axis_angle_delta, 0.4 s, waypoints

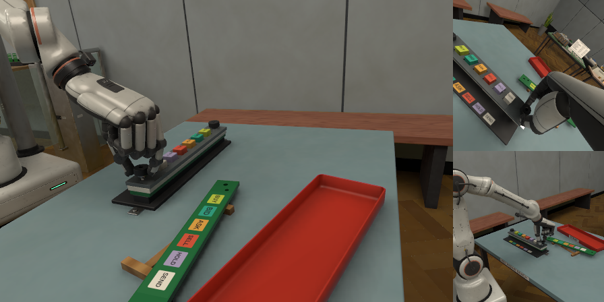R 546 115 930, 0 0 -100, 91 41 0, 12, tips 21 43 177, 22 90 178, 9 64 89, -14 61 80, -31 59 72. Base. Camera 1041 -253 1182, -56 74 -37, 82 57 -9

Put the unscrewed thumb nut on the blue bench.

position: 0.2 0.7 1.5; rotation: 0.04 0.13 -0.99 0.8; gripper: 0.0; thumb: 0.2 1.3 -0.3; index: 0.1 -1.0 -0.3; middle: 0.0 0.0 0.0; ring: 0.0 0.0 0.0; little: 0.1 0.0 0.0
base: 0.0 0.0 0.0
